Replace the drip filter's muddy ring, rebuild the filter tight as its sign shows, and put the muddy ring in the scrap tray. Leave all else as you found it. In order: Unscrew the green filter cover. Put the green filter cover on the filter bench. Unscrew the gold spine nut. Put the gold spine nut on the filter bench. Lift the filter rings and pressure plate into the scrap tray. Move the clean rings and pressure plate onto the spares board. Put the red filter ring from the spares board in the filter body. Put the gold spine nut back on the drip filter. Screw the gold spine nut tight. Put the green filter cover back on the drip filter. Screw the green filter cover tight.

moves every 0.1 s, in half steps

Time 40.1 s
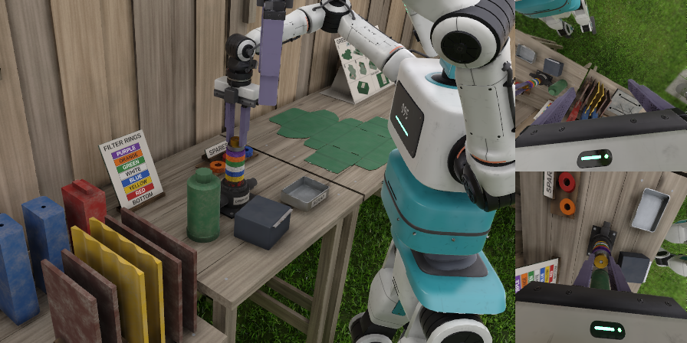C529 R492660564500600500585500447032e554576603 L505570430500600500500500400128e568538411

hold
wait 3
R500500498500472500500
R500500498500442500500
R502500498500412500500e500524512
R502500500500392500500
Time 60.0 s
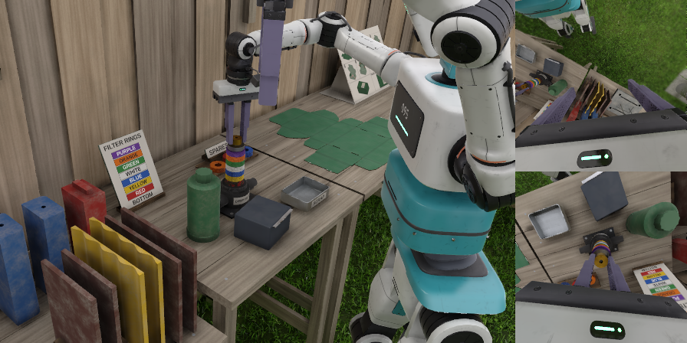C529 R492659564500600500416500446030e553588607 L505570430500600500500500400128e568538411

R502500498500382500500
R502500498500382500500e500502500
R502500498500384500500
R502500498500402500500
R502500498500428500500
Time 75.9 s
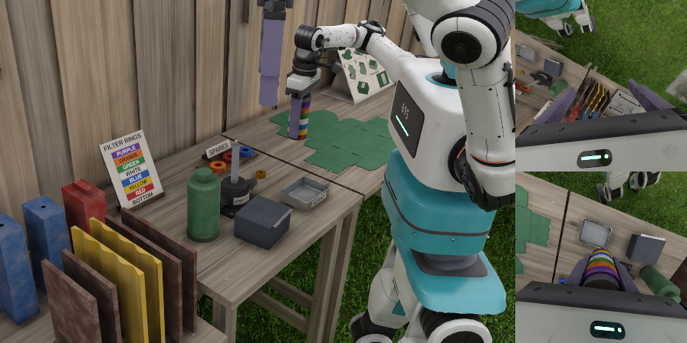C529 R537655572500600500453500412052e586596626 L505570430500600500500500400128e568538410

R565576511500506498500
R545590508500506498500
R528598504500506500500
R512600500500504500500
R504598501498504500500
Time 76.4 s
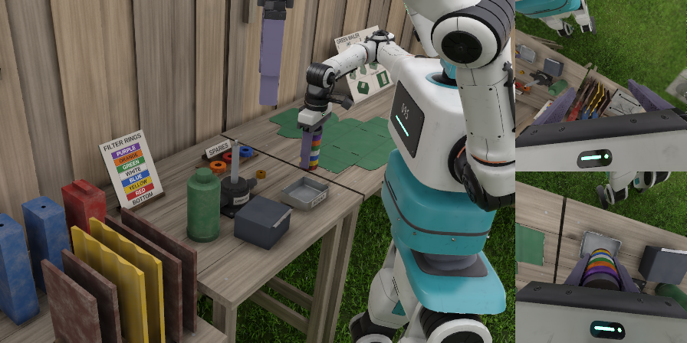C529 R546681574501600501449501414052e596604628 L505570430500600500500500400128e568538411

R500592500498504500500
R500568500500504502500
R500542500
R500518500
R500504500
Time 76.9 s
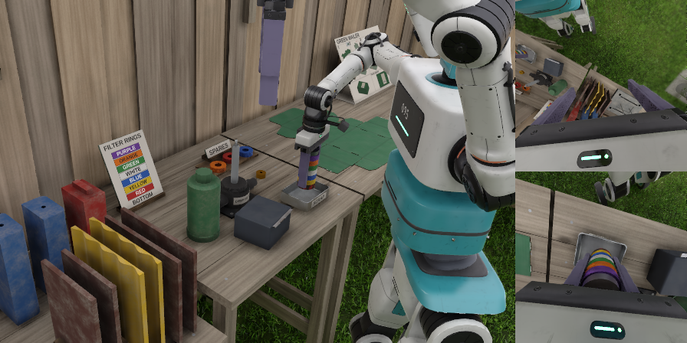C529 R546695574500600500447500415052e593605628 L505570430500600500500500400128e568538411

hold
hold
R504512503
R505528505
R505542505
R504546503
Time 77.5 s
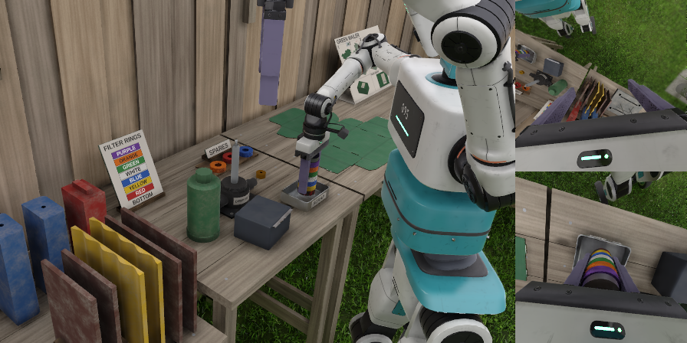C529 R547702575500600500447500415052e592606627 L505570430500600500500500400128e568538411

R500538500
R500524498
R500510500
R500502500
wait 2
R500500500500500500510
R500500500500500500509
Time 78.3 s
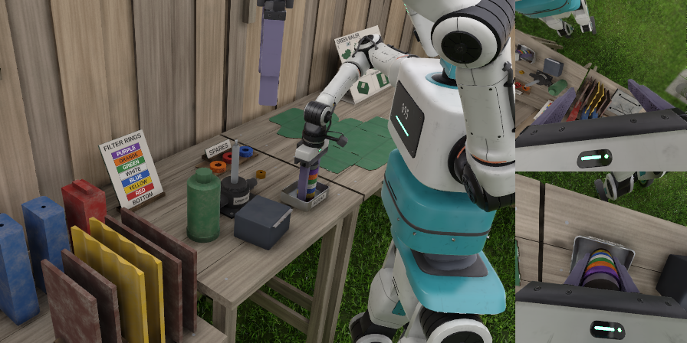C529 R547706575500600500447500415052e590607627 L505570430500600500500500400128e568538411

hold
hold
hold
hold
R500496500
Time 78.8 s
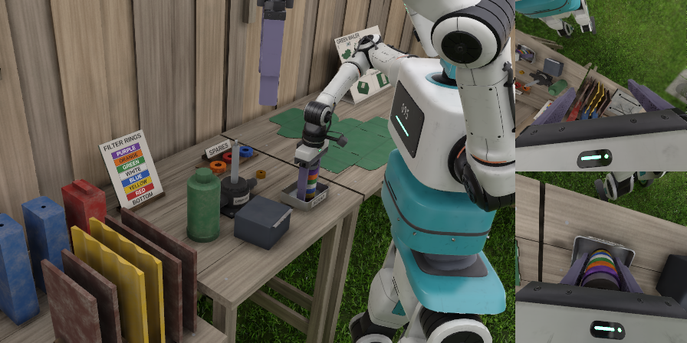C529 R547706575500600500447500415061e590607627 L505570430500600500500500400128e568538411

R500486500
R500482500
R500488500
hold
hold
R500500500500502500460
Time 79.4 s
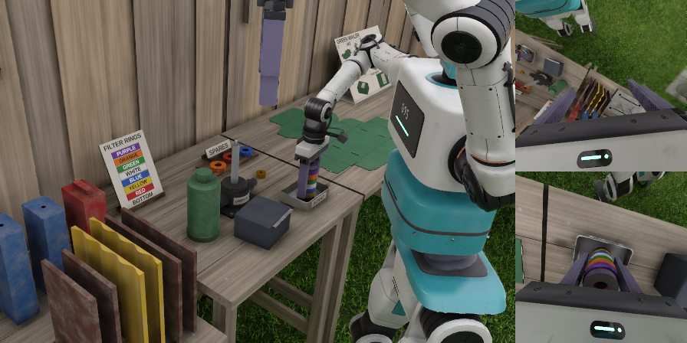C529 R547704575500600500447500415061e591607627 L505570430500600500500500400128e568538411

R500500500500502500460
R500500500500500500460
R500500500500500500460
R500502500500500500490
R500502500500500500490
R500502500500500500490
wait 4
R500486500
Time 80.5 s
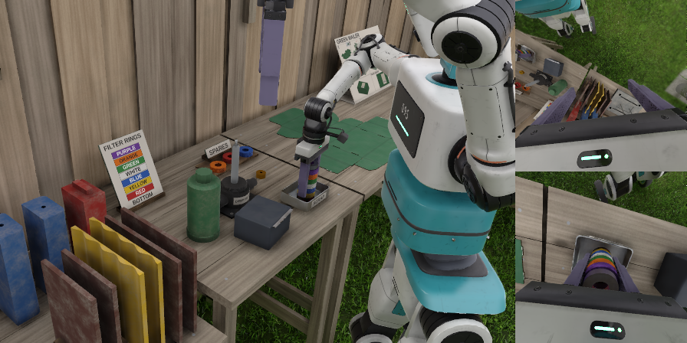C529 R547703575500600500446500416052e591607627 L505570430500600500500500400128e568538411

R500466500
R500438500500502500500
R500416500500506500500
R500402500500510500500
R500396500500512498500
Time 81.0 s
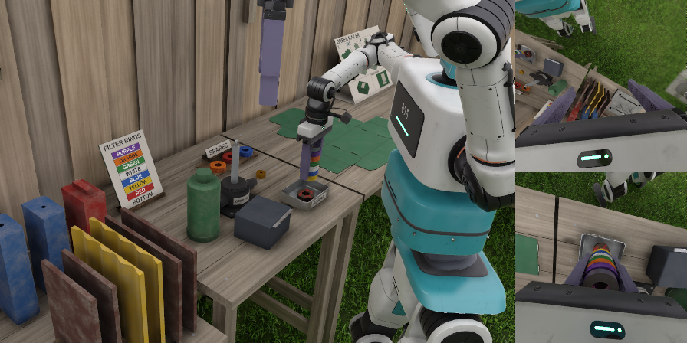C529 R547686575499600500443500418052e598605628 L505570430500600500500500400128e568538411

R500394502500512498500
R495396503500514500500
R484398514500516500500
R470404526500516498500
R452422540500516498500
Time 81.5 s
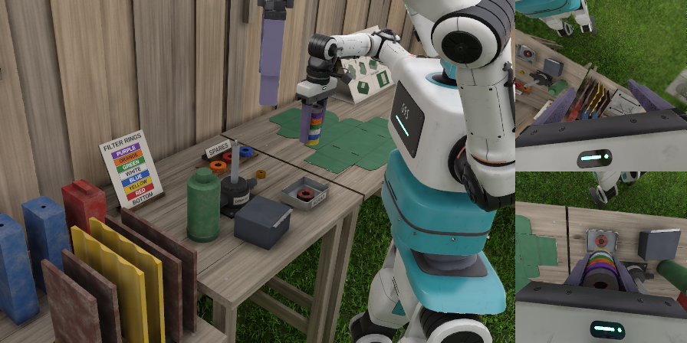C529 R544658578500600500432500426052e598602628 L505570430500600500500500400128e568538411

R434442552500518500500
R425466562500516500500
R420484568502516500500e467486493
R418496570502514502500e465482491
R416498569504514503500
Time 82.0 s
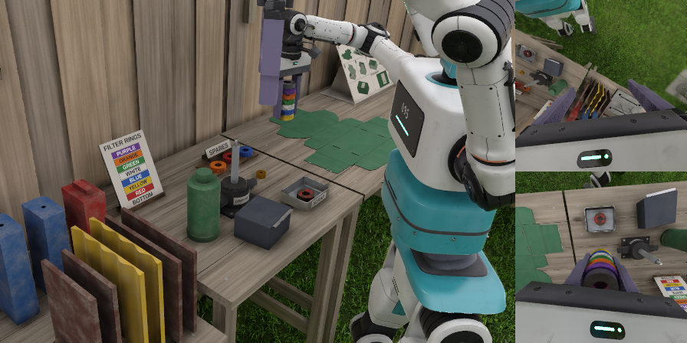C529 R524649594501600499422500437052e589599627 L505570430500600500500500400128e568538410

R418500572502514502500
R418502572502512502500
R416504571502512502500
R416508571504514503500
R420520568504516503500
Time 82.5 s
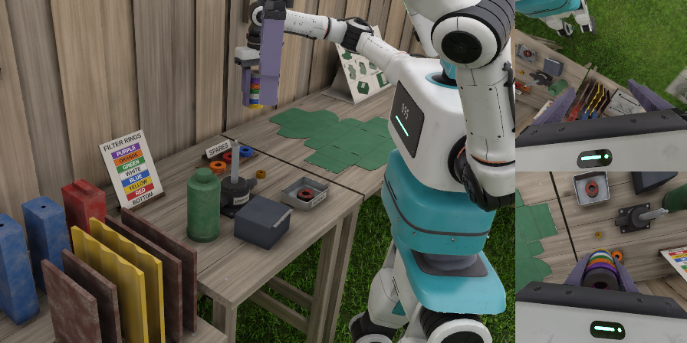C529 R501650612501600499415500448052e574595622 L505570430500600500500500400128e568538411

R425538564504516503500
R436562556504516503500
R450582544504518503500
R468598528504516501500
R484606516502514500500
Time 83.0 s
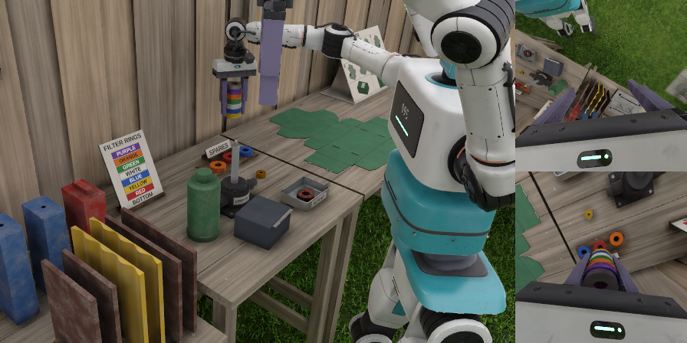C529 R487664624501600499408500461052e560600615 L505570430500600500500500400128e568538411

R493606507502514502500
R497598504502512502500e492528497
R500574502502508500500
R500546500500506500500
R500520498
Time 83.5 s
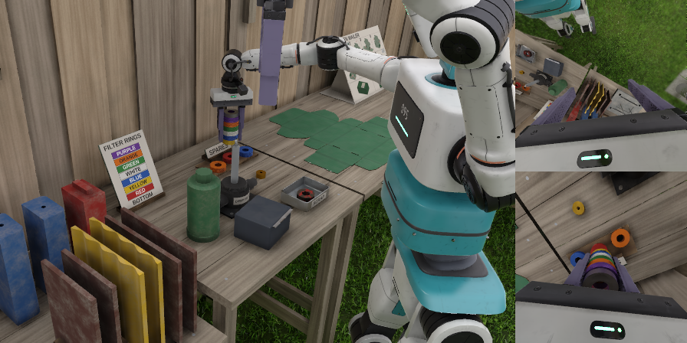C529 R485689626501600500404501471052e558607613 L505570430500600500500500400128e568538411

hold
hold
hold
R500500500
hold
hold
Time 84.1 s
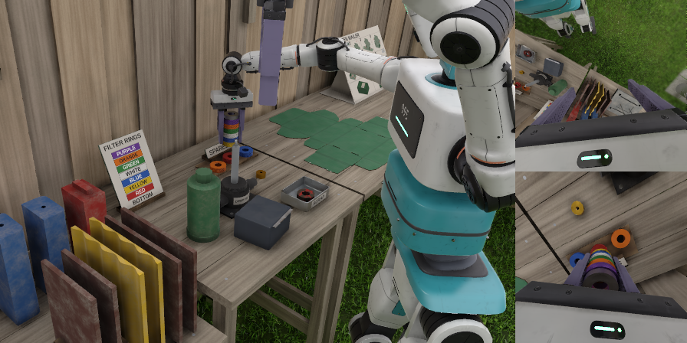C529 R486690626500600500404500471052e558607613 L505570430500600500500500400128e568538411

R500498500
R500500500
R504514503
R505530505
R507544505
R504548503
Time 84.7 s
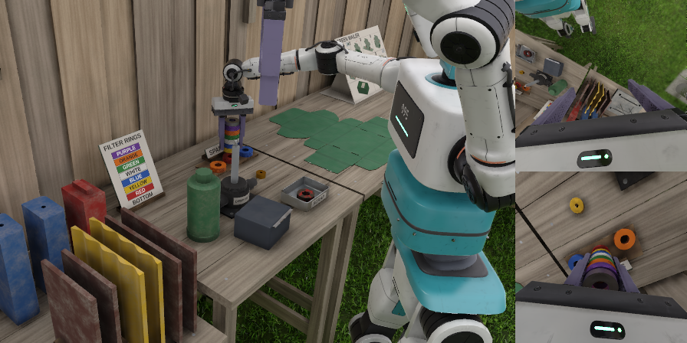C529 R487698627501600500404501471052e557610613 L505570430500600500500500400128e568538411

R502540500
R500526500
hold
R500502500
R500500500
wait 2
R500502500500500500510
R500502500500500500509
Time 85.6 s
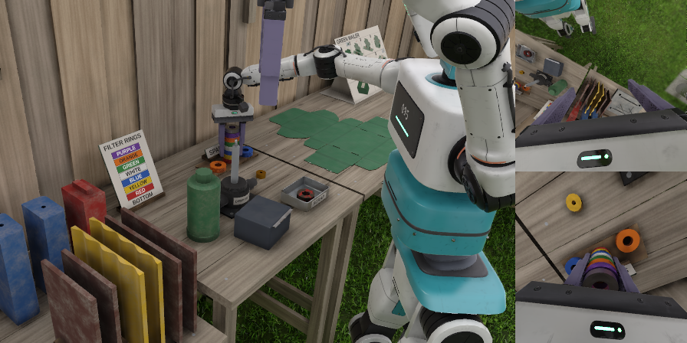C529 R487703627500600500404500471052e557613612 L505570430500600500500500400128e568538411

hold
hold
hold
hold
R500504500
R500514500
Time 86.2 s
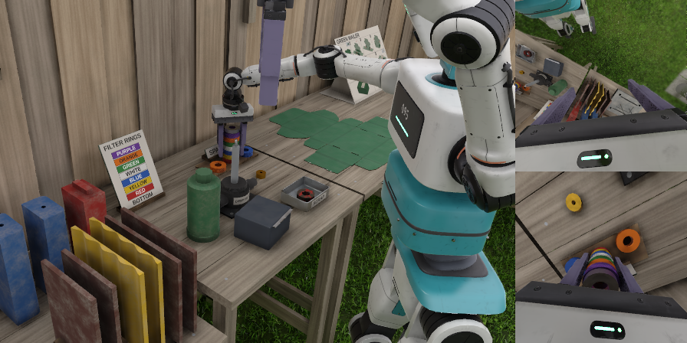C529 R487703627500600500404500471061e556613611 L505570430500600500500500400128e568538411

R500516500
hold
R500502500
R500500500500500500460
R500500500500500500460
R500500500500500500460
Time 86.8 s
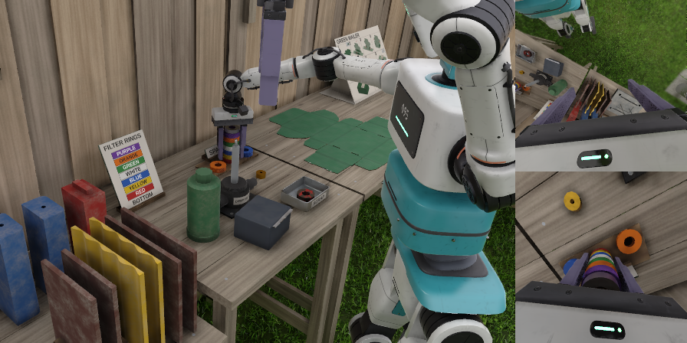C529 R487705627500600500404500471061e556614611 L505570430500600500500500400128e568538411

hold
R500500500500500500460
R500500500500500500490
R500500500500500500490
R500500500500500500490
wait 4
R500484500
R500466500
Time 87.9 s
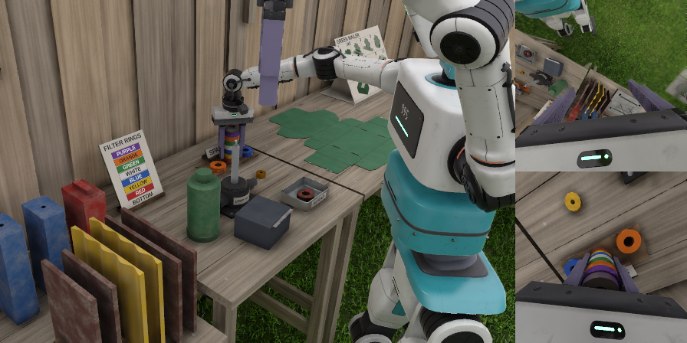C529 R487703627500600500404500471053e556614611 L505570430500600500500500400128e568538411

R500438500
R500414500
R500398500
R500392498
R500392498
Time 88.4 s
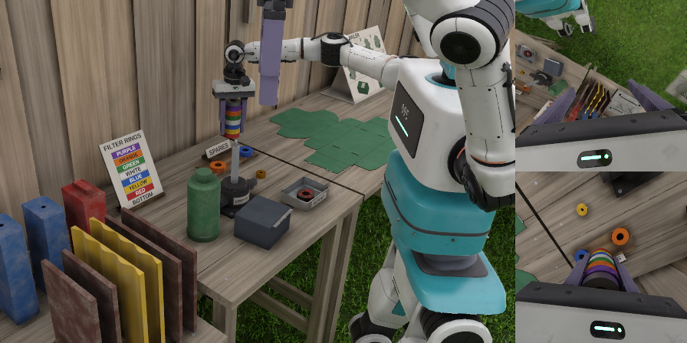C529 R487679626500600500404500471053e560604615 L505570430500600500500500400128e568538411

R501392496500500500500
R502394486
R504398470
R505410448e502464498
R505424430e503464496
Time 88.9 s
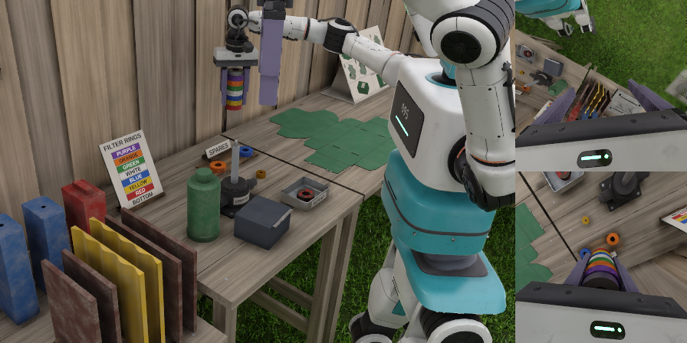C529 R487652618500600500404500471053e562595615 L505570430500600500500500400128e568538411

R506442412
R507460402
R508476396
R507484392
R507486392
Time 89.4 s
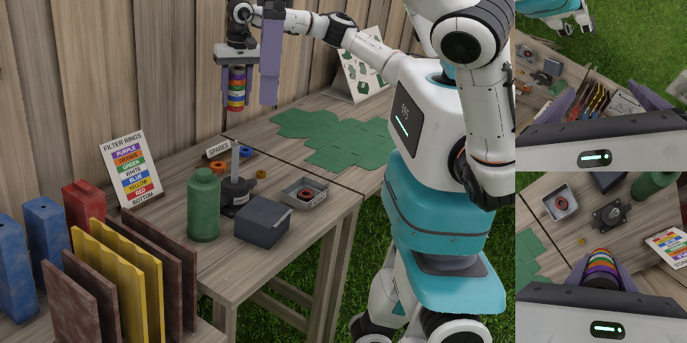C529 R489644591500600501404500471053e560590613 L505570430500600500500500400128e568538411

R509486392
R508490394
R507496400e471486474
R507510422
R505526450
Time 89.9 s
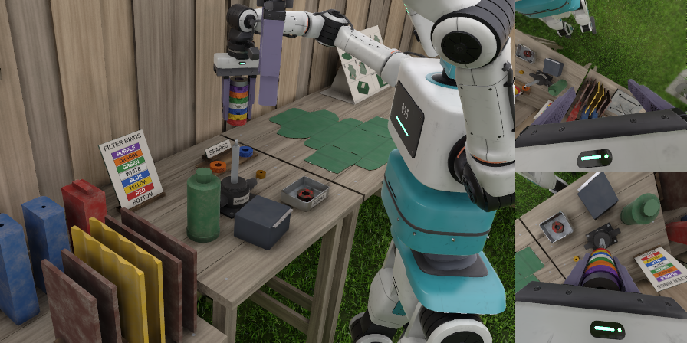C529 R492644566500600501404500471053e553588607 L505570430500600500500500400128e568538411

R503540474
R500546488
R499546496
R500546498
R500546500
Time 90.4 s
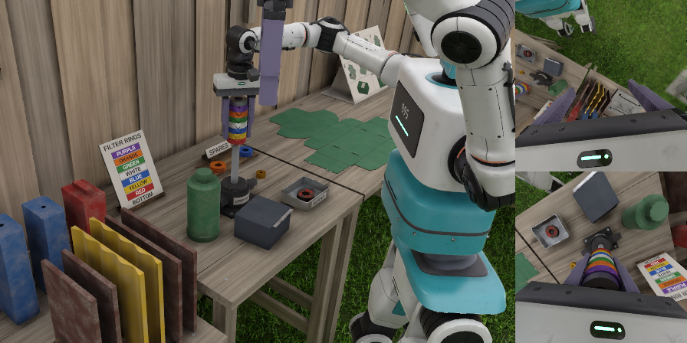C529 R492656563500600500404500471053e552592607 L505570430500600500500500400128e568538411

R500546502
R500548500
R500550500
R500554498
R500560498e498516500
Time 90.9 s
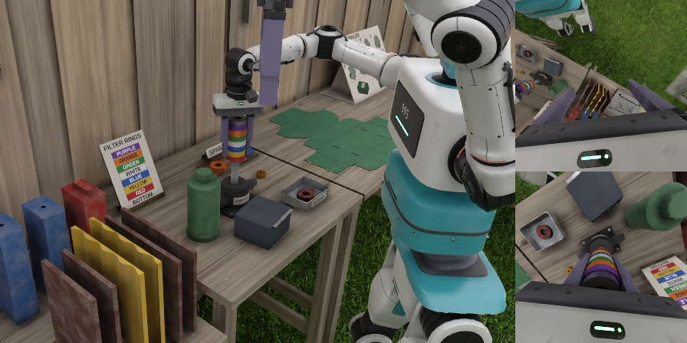C529 R492671564500600500404500471053e552598608 L505570430500600500500500400128e568538411

R500564498
R500564498
R500560498
R500552498
R500538498
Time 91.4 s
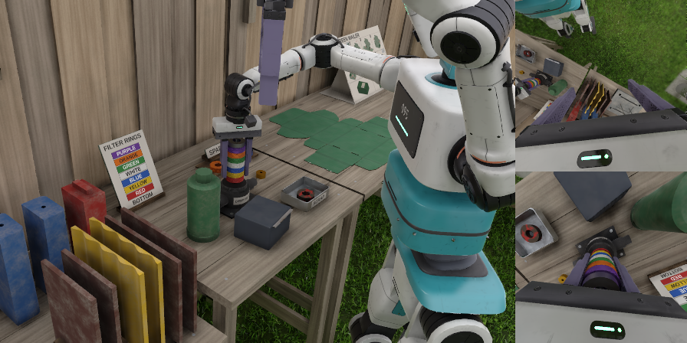C529 R492687564500600500404500471053e551604607 L505570430500600500500500400128e568538411

R500524498
R500510498
hold
hold
R500498500
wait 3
R500500500500500500515
hold
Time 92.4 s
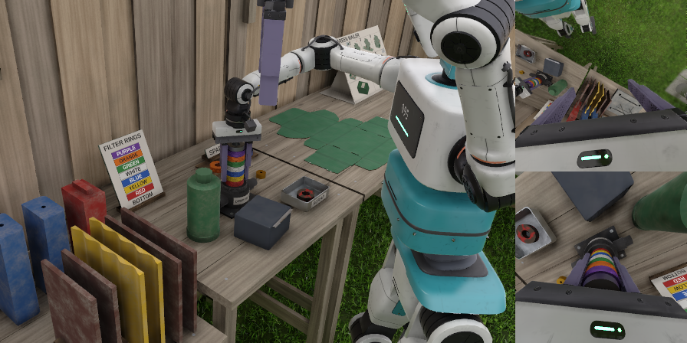C529 R492689564500600500404500471053e550605607 L505570430500600500500500400128e568538411

hold
hold
hold
hold
R500486500
R500466498
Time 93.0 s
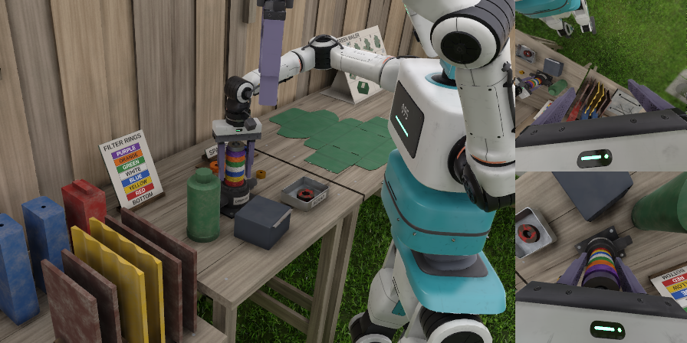C529 R492687564500600500404500471068e551605607 L505570430500600500500500400128e568538411

R500434498
R500410500
R500398500
R502394502
R503396506
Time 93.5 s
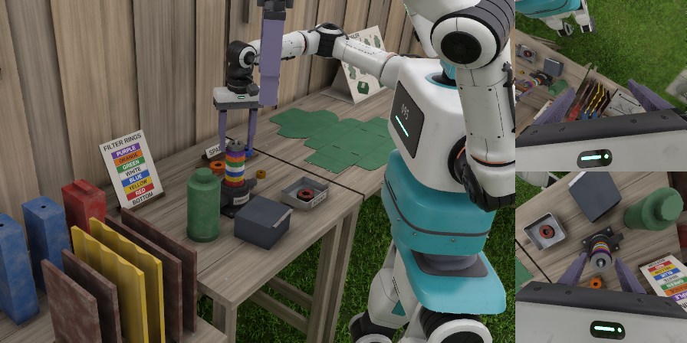C529 R492662564500600500404500471068e552596608 L505570430500600500500500400128e568538411

R508404515500498500482
R519434539500494500500e528472518
R534466565500490498500
R543492585500488498500
R546506593500486500500
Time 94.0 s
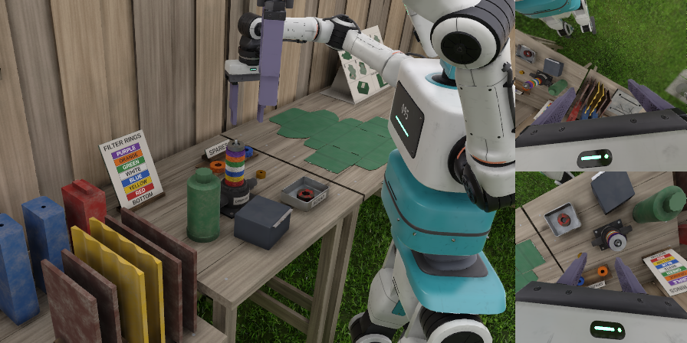C529 R499650579500600500407500464068e562592615 L505570430500600500500500400128e568538411

R548516593500484500500
R546526591502484498500
R541544584502484498500
R536562574500482498500
R527582554500482500500
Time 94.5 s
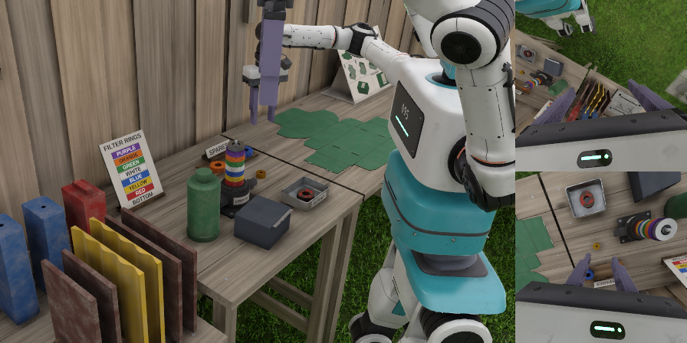C529 R511661602500600499414500449050e580599625 L505570430500600500500500400128e568538411

R516596534502482500500
R508604517502484500500
R503606506500486500500
R500604500500486500500e488514498
R500596498500486500500e482510496
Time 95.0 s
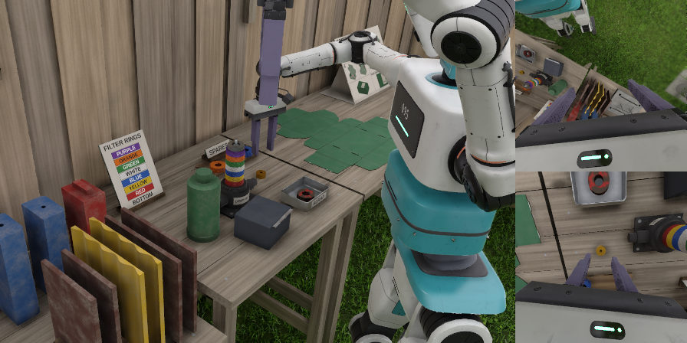C529 R512690605501600500422500437050e582604625 L505570430500600500500500400128e568538411

R500572500500490502500
R500546500500494502500
R500522500
hold
hold
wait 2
